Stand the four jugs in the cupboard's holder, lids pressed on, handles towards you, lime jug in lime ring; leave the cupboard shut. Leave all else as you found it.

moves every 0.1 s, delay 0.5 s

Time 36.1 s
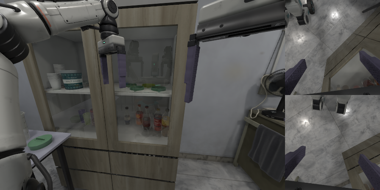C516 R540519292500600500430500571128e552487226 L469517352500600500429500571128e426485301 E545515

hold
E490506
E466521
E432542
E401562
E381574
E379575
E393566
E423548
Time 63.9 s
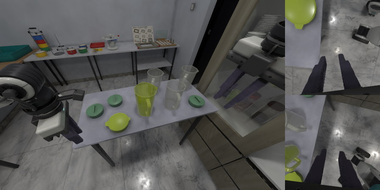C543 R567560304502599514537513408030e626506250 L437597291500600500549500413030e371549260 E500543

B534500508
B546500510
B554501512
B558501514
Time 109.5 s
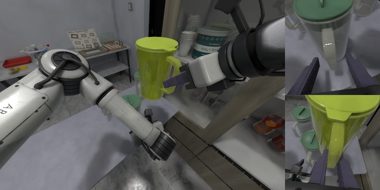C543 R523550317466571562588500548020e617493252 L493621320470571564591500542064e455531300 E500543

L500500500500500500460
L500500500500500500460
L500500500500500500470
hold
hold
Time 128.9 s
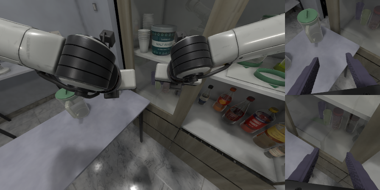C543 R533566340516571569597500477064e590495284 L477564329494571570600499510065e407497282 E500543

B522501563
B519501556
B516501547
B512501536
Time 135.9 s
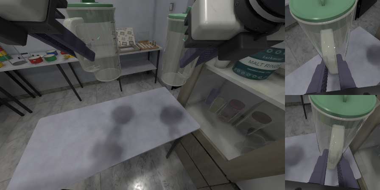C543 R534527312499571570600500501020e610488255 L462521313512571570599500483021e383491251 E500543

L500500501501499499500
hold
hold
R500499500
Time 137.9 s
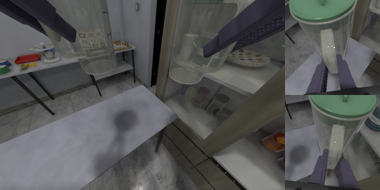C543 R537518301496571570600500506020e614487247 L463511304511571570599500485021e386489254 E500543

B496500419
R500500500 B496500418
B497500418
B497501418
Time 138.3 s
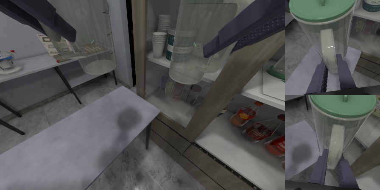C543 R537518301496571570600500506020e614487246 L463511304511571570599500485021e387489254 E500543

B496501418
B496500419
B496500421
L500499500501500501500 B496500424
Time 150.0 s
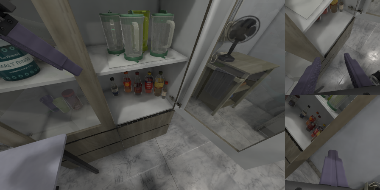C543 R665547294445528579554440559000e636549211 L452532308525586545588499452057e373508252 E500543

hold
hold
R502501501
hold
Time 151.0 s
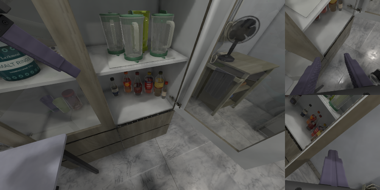C543 R665547294445528579553439559000e636549211 L452532308525586544588499453057e373508252 E500543

R440498472483492503500e491510477
R439498474483493502500e491503476
R440498478484494501500e491496475
R439498480485493501500e493496481
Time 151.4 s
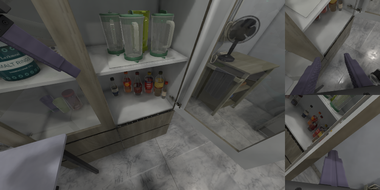C543 R660547291444531577553442562000e634552204 L452532308525586544588499453057e373508252 E500543

R438498483486493500500e495498488
R437497487487494499500
R437497490488495499500
R437497492490495499500
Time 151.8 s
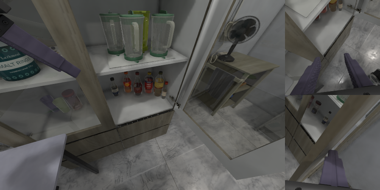C543 R634547279436546561548462579000e630555193 L452532308525586544588499453057e373508252 E500543

R437497495491494499500e506494509
R437496498492494499500
R437495502493495498500
R437495504494495498500
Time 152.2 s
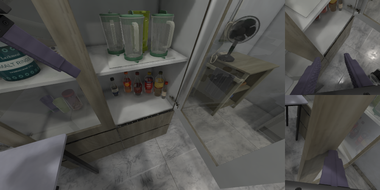C543 R606546273432558545541479589000e628553188 L452532308525586544588499453057e373508252 E500543

R437495506495494498500
R437495509496494499500
R438494512497495499500
R440494515497495499500
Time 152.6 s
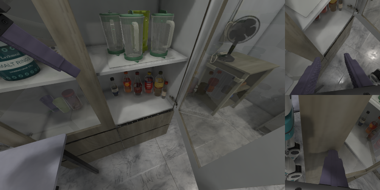C543 R579545271432566531533491594000e632547195 L452532308525586544588499453057e373508252 E500543

R440495518498496500500e492472578
R441495522498497500500
R442496525498499500500
R443498528499501501500
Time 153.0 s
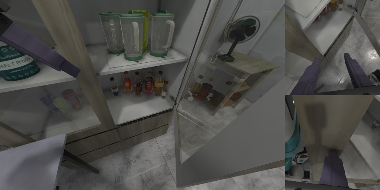C543 R551543274433571520526497597000e638537219 L452532308525586544588499453057e373508252 E500543

R445500531499504501500
R447501534499506501500e459477548
R448502538499507501500e459479541
R451504541500509501500
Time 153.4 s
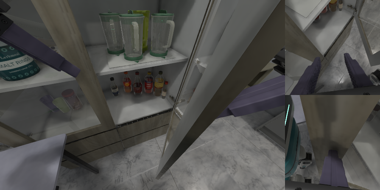C543 R526542282434574513520501598000e631525253 L452532308525586545588499453057e373508252 E500543

R455506542500511501500
R459506542500512502500
R464506542500512502500
R468506542500513502500
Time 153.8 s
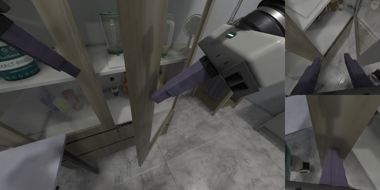C543 R502543295435575514526504596000e614515276 L452532308525586544588499453057e373508252 E500543

R471507542501514502500
R475508540501514501500
R478507538501513501500e471493507
R481507536501513502500
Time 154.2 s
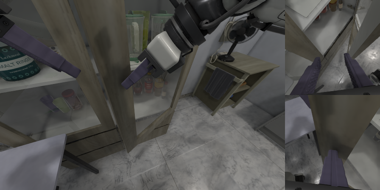C543 R481546315438574524542506590000e596511287 L452532308525586544588499453057e373508252 E500543

R484506534502513502500
R487506531502512501500
R489506528501511501500
R491506524501510502500
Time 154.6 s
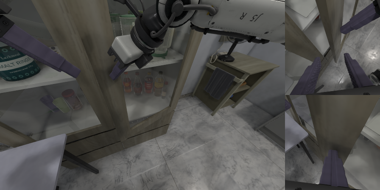C543 R471549329442574534557508582000e582509292 L452532308525586544588499453057e373508252 E500543

R493505520501508501500
R494504516501506501500
R495503513501506501500
R497503512501505501500
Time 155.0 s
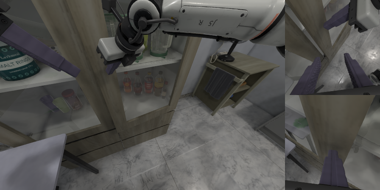C543 R464552342447572545571508570000e572508295 L452532308525586544588499453057e373508252 E500543

R497502511501505500500
R497502509500504500500
R497502510
R497503510501501500500
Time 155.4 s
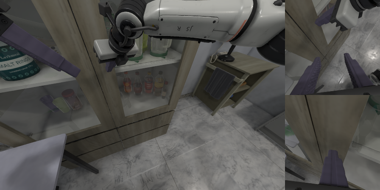C543 R461554351452571551578509561000e565508296 L452532308525586544588499453057e373508252 E500543

hold
hold
R501503500
R506502489501500501540
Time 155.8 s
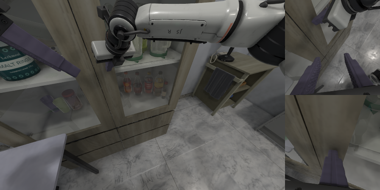C543 R460555354455571554582509556000e562508296 L452531308525586545588499453057e373508253 E500543

R514501475500500500540
R523497466500500500540e526487492
R534496465500501500540e537486488
R544496469500501500540e545490485
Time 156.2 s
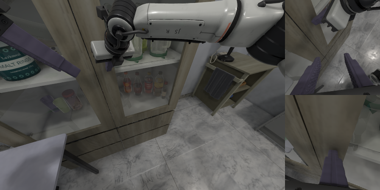C543 R460555353455571555583509556000e563508296 L452532308525586545588499453057e373508252 E500543

R551494472499501500540
R552493475499501499524
R543495479499500499500
R531497484499498499500
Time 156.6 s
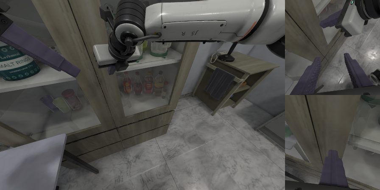C543 R468555342455570555583509555008e575504292 L452532308525586544588499452057e373508252 E500543

R516499491
R505499497500499500500
hold
hold
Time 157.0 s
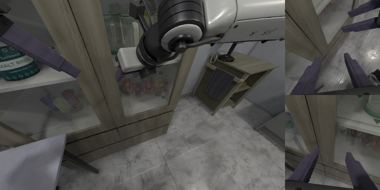C543 R489552330456570556584509554064e595503284 L452532308525586544588499452057e373508252 E500543

hold
hold
hold
hold
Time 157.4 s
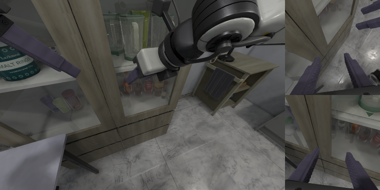C543 R495551326455570555583509556064e601504281 L452532308525586544588499453057e373508252 E500543

hold
hold
hold
hold
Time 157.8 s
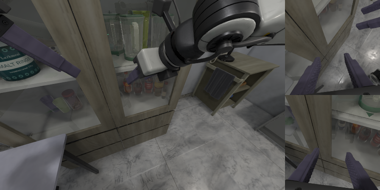C543 R495551326455570555583509556064e600504281 L452532308525586544588499453057e373508252 E500543

hold
hold
hold
hold
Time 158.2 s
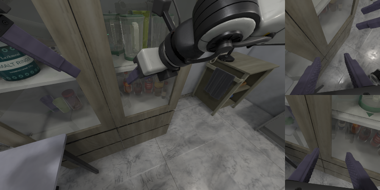C543 R495551326455570555583509556064e600504281 L452532308525586544588499453057e373508252 E500543

done
